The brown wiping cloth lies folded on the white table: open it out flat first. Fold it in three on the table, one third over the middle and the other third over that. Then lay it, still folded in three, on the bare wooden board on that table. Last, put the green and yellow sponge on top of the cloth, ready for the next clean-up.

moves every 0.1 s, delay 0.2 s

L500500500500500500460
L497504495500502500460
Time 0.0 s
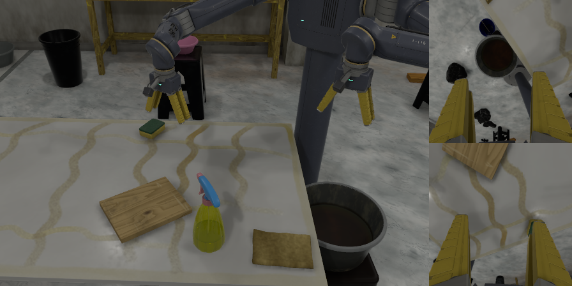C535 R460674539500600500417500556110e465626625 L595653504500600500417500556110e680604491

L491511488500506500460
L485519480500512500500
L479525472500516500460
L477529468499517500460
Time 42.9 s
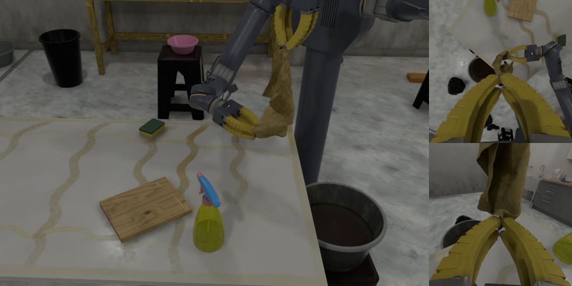C535 R533675515574517435434500425000e506686635 L548598503489599502426491567000e636565493

R500500500500500500540
R500500500500500500534
hold
hold
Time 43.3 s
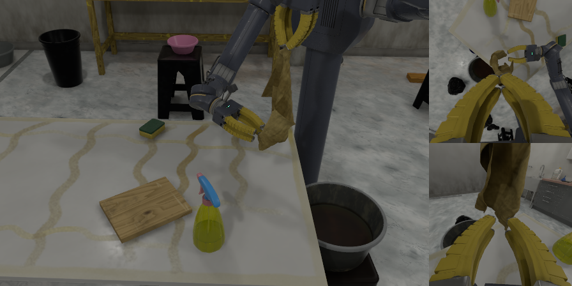C535 R533675515574517435434500425029e506686635 L548598503489599502426491567000e636565493

hold
hold
R498499502
R495498504
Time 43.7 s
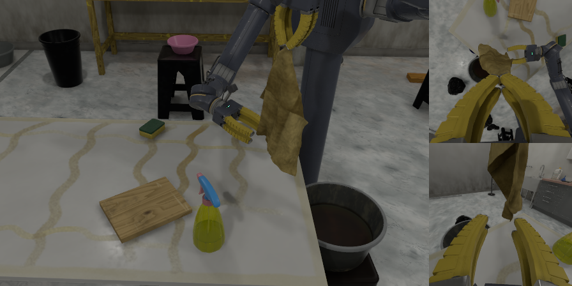C535 R533675515574517435434500425051e506686635 L548598503489599502426491567000e636565493

R490497508
R485495512
R480494517
R477493520
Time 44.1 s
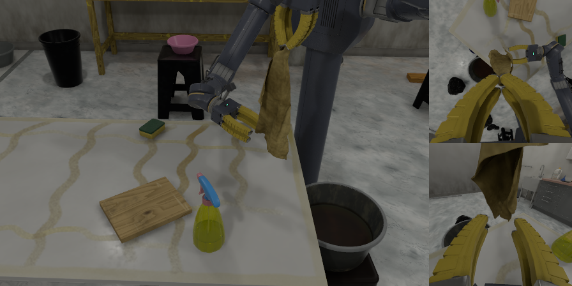C535 R531674516574517435434500425051e505686637 L548598503489599502426491567000e636565493

R477493520
R480493517500500500500
R486495511
R492497507
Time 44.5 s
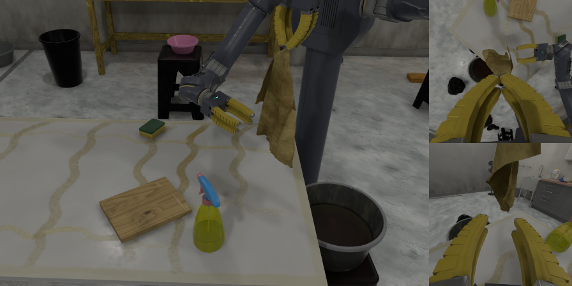C535 R522671524574517435434500425051e498684644 L548598503489599502427491567000e636565493

hold
hold
hold
hold
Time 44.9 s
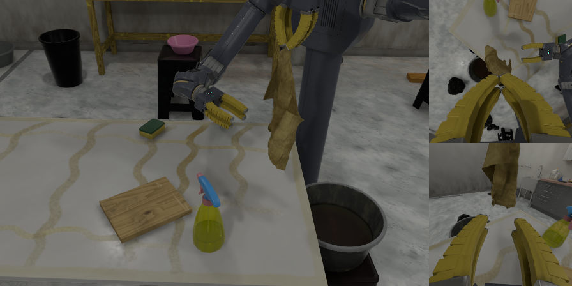C535 R518670528574517435434500425051e495683647 L548598503489599502426491567000e636565493

hold
hold
hold
hold
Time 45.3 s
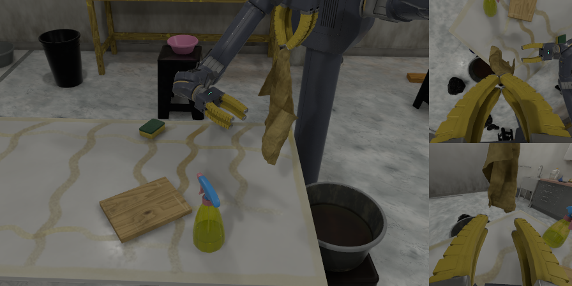C535 R518670528574517435434500425051e495683647 L548598503489599502426491567000e636565493

hold
hold
hold
hold
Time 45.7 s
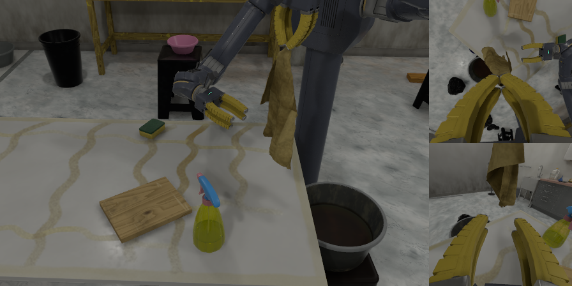C535 R518670528574517435434500425051e495683647 L548598503489599502426491567000e636565493

hold
hold
hold
hold
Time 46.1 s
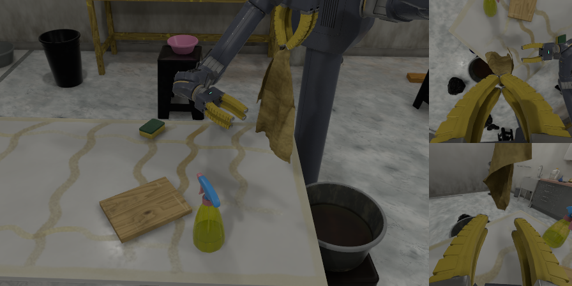C535 R518670528574517435434500425051e495683647 L548598503489599502426491567000e636565493

hold
hold
hold
hold
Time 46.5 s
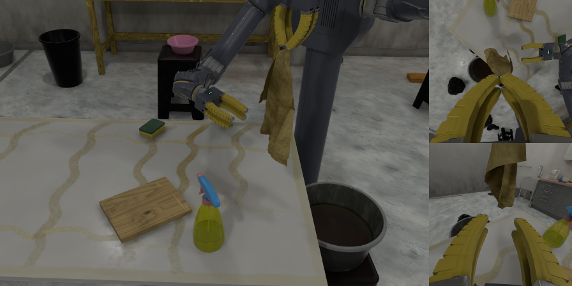C535 R518670528574517435434500425051e495683647 L548598503489599502426491567000e636565493

hold
hold
hold
hold
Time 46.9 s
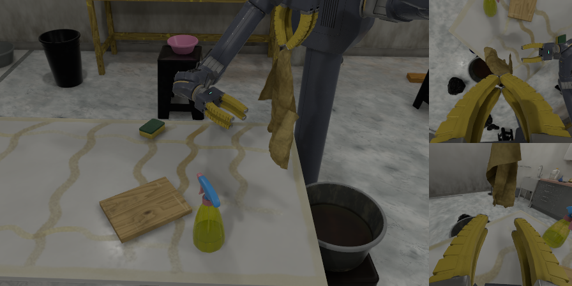C535 R518670528574517435434500425051e495683647 L548598503489599502426491567000e636565493

hold
hold
hold
hold
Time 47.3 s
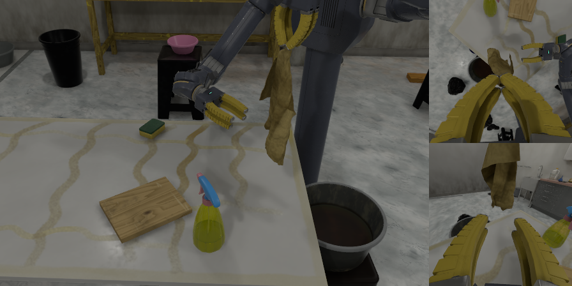C535 R518670528574517435434500425051e495683647 L548598503489599502426491567000e636565493

hold
hold
hold
hold
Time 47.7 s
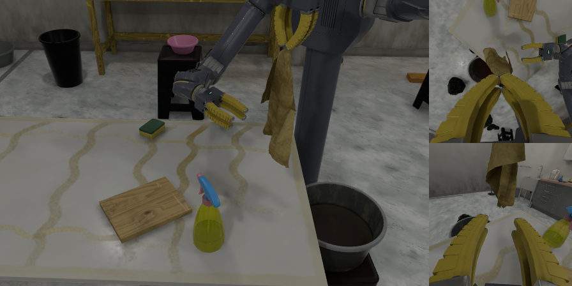C535 R518670528574517435434500425051e495683647 L548598503489599502426491567000e636565493

hold
hold
hold
hold
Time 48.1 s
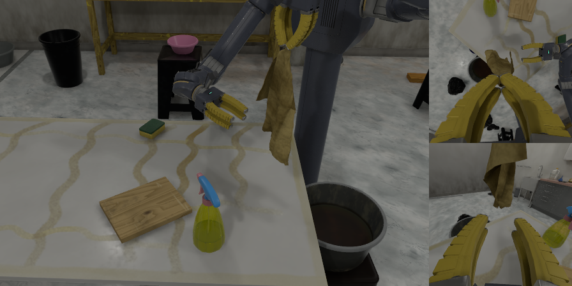C535 R518670528574517435434500425051e495683647 L548598503489599502426491567000e636565493

hold
hold
hold
hold
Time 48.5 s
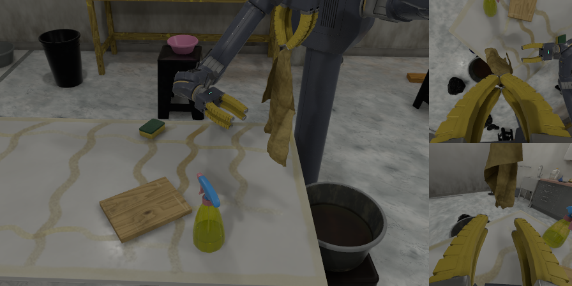C535 R518670528574517435434500425051e495683647 L548598503489599502426491567000e636565493

hold
hold
hold
hold
